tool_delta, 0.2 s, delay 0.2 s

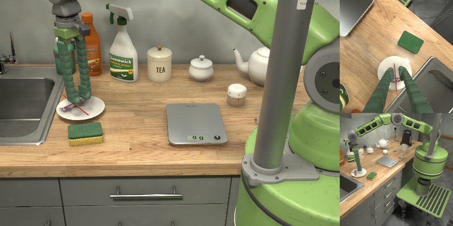R -261 633 1117, 5 100 -4, -64 0 -77, 18. Camera 707, 1 53 85, 100 -2 0

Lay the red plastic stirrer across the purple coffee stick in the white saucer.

R559560464500495500552
